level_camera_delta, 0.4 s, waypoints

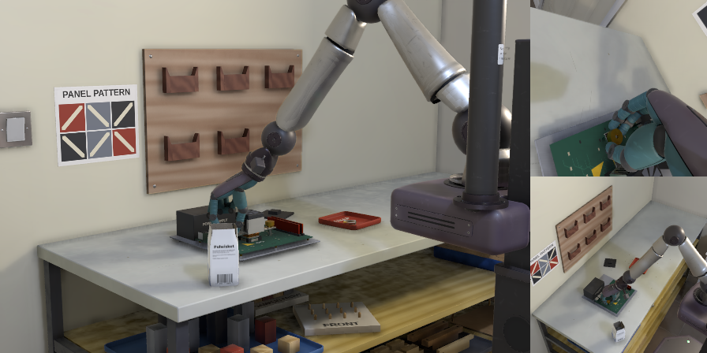R -83 388 1579, 1 100 7, -98 0 18, 15, tips 15 32 124, 24 62 125, 6 63 125, -10 40 66, -21 39 59. Base. Camera 445, 0 17 99, 100 0 0

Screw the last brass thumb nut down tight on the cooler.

R500500500500500500485t505537482i497479492m499480490r500500496l501501496 B500500500
